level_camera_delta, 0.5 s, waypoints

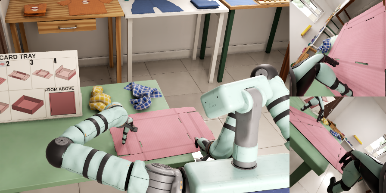R 243 952 978, -7 96 27, -24 -28 93, 30, tips 13 10 91, 13 68 91, 5 37 63. L -46 940 1068, 0 100 0, -29 0 -96, 75, tips 13 6 105, 18 -80 107, 3 -84 105. Base. Camera 972, 2 57 82, 100 -3 0

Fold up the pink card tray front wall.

R500500500500500500500t500500500i500500500m500500500 L592502505499567499501t500500500i500496498m500500500 B500500500
